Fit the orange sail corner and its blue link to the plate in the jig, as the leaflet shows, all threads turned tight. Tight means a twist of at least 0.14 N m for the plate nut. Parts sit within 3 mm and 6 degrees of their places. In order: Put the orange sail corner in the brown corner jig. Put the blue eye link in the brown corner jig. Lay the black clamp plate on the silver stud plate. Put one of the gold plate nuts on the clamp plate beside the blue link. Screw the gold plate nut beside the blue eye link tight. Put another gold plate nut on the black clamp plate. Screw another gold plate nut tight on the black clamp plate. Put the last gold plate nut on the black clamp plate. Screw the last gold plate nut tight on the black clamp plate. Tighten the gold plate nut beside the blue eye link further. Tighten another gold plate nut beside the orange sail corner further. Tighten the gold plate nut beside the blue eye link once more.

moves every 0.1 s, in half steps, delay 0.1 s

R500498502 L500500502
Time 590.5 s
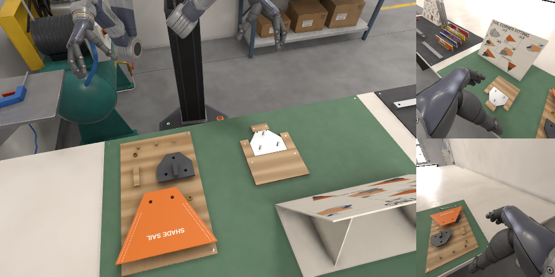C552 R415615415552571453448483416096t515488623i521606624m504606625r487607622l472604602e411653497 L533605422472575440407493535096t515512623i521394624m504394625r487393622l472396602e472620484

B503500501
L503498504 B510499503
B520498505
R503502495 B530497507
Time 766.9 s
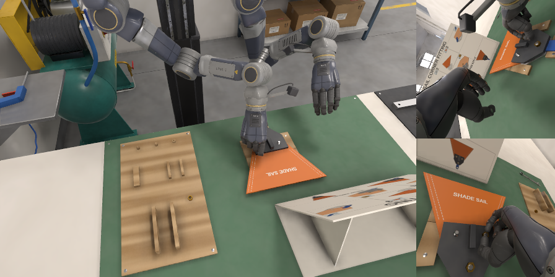C552 R537671376514599503482506402001t519535606i520559606m506543566r490541559l478540554e476643450 L584650399525593471533520592030t515476625i521431626m504431625r488430622l473428609e547661475

R500498498487408496500
R500498498485398497500t498500500i498498501m500500508r500499507l500499506e453538487
R498498498485400497500t499504498i498497499m500500507l501499505
R498498498487414494500t499512494i499490495m500501503r500500503l501500502
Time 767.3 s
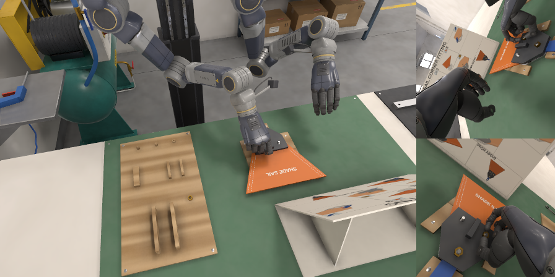C552 R537671376513599504543498410005t519533606i520563607m506543568r490541560l478540555e467651448 L584650399525593471533520592030t515476625i521431626m504431625r488430622l473428609e547661475

R500498500491446496500t501519490i502485490m500500497r500500497l501501498
R500498500497482496500i503485491r500500497
R498498500504526499500m500500497r500500497l500500498
R498498502508566500500t501516491i501485491m500500497r500500497l500500498
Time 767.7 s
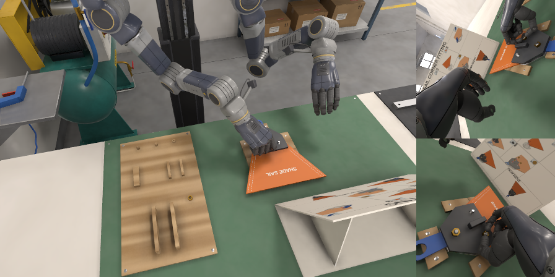C552 R537671375513599504573493432001t519536605i519560607m506543570r491540562l479540556e464653445 L584650399525593471533520592030t515476625i521431626m504431625r488430622l473428609e547661475

R498500500511590502500t501515491i503486492m500500497l500500498
R498500502513600502500t501514492i502487493m500500497r500500497l500501498e549464531
R498500502513598502500t500513493i499489494m500500497r500501497l500501498
R498498502511586502500t500512494i499491495l500501498
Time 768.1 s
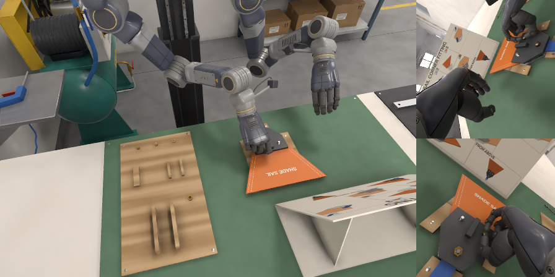C552 R537671376514599504514501401000t518536606i519560607m506543566r491540559l479540554e473646451 L584650399525593471533520592030t515476625i521431626m504431625r488430622l473428609e548661475

R496498501507552503500t501511493m500501498r499501498l500501498
R496498501502518502500t501510494i501492496r499501499l500501498
Rt501509494i501493496m500501499
Rt501509495i501494497m500501499r500502499
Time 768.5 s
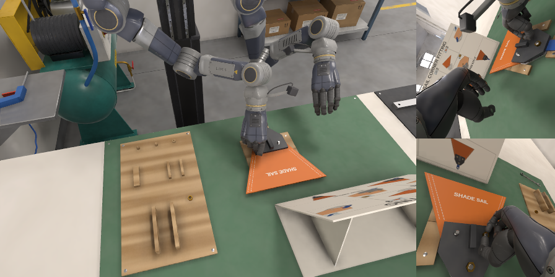C552 R537671376514599503482505402001t518536606i518560607m506544564r490541557l478541552e477642450 L584650399525593471533520592030t515476625i521431626m504431625r488430622l473428609e548661475

hold
Rt501506497i501496498
R498500500500502498500t500502499i500498499r500499500
R496500501500498498500t500499500i500501500m500499501
R498500500496466499500t500498500i500502500
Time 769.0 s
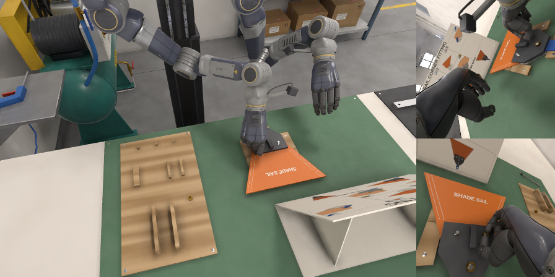C552 R537671376514599503481505402002t518535606i518560607m506545563r490543556l478542551e477642450 L584650399525593471533520592030t515476625i521431626m504431625r488430622l473428609e548661475

R498500498492432500500t500496501i500504500
R498500498489410498500
R498500498487400496500t499500500i500497501m500500511r500498510l501497509
R498498500487402494500t499500500i500496501
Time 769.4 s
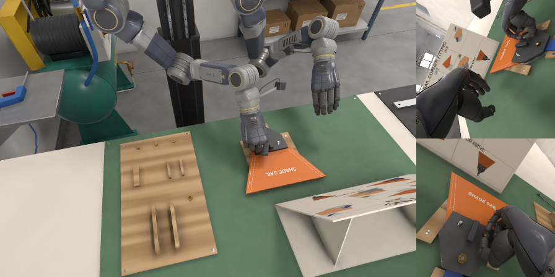C552 R537671375513599504525500403006t519532606i518563607m506544564r490542556l478542551e470649450 L584650399525593471533520592030t515476625i521431626m504431625r488430622l473428609e548661475

R500500500487414494500e478516472
R502500500491446496500t499503499i500497499m500500502l500500502
R498500502498484498500t501512495i502490494m500500498r500501498l500501498
R496500503504530501500t502520490i504484489m500500497r500500497
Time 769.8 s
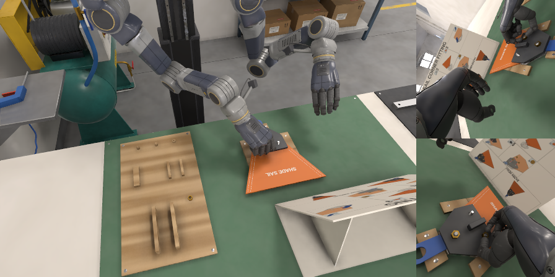C552 R537671375514599503575492435004t518533606i518559608m506544574r490540566l479539560e464653444 L584650399525593471533520592030t515476625i521431626m504431625r488430622l473428609e548661475

R496500503511568502500t502521488i504482488m500500497l501500497
R497500505513590502500m500500497r500500497l501500497
R499502504513600502500m500500497r500500497
R499502504513598502500t503519488i504483489m500500497l500500498
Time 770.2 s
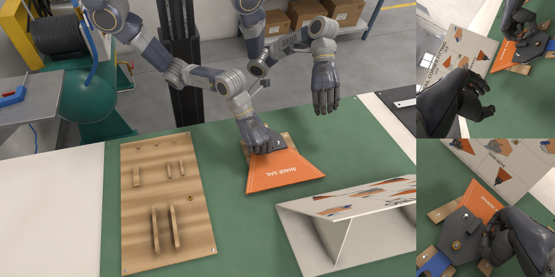C552 R536671375514599503532499405001t517535606i518559607m507544570r490540562l479539556e470649450 L584650399525593471533520592030t515476625i521431626m504431625r488430622l473428609e548661475

R499500504513586502500t502515492i502487493
R499500504509554502500t501505497i501495498m500500501r500500501e539462501
R498500502502514502500t500499499i500501500m500500502l500500501
R498502502496468501500t500497500i500502500
